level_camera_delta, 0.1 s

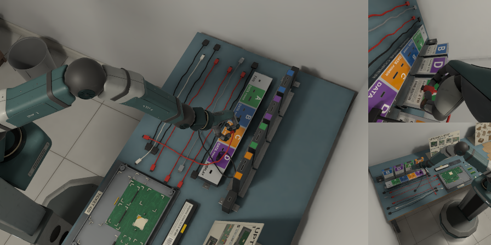R 72 1303 595, 43 81 -39, 69 -2 72, 2, tips 17 34 106, 18 58 108, 7 45 63. Base. Camera 1431, -7 89 45, 100 7 0

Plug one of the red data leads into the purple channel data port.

R493516495486488498498t500504498i501495498m500500500 B500500500
